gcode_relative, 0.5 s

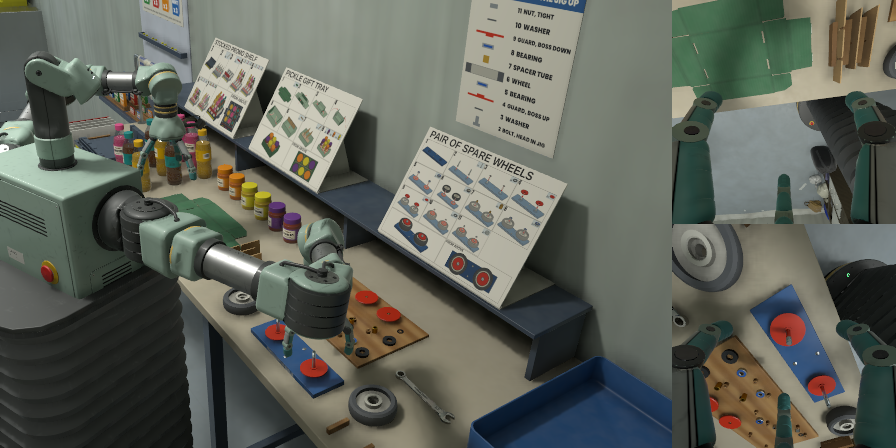R 271 -436 88, 0 0 -100, -14 99 0, 127, tips 0 -71 147, 62 36 147, -62 36 147. L 478 192 250, 0 0 -100, 0 -100 0, 142, tips 0 82 147, 71 -41 147, -71 -41 147. Base. Camera -640 -1026 923, 76 46 -46, 54 -84 4

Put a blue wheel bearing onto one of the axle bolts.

T1 G91 G1 X27.6 Y-2.9 Z0.6 A0.0 B0.0 C0.0 S94.5
T1 M100 (thumb) 0.0 9.5 0.3
T1 M100 (index) -15.5 -9.2 0.2
T1 M100 (middle) 15.4 -9.6 0.6
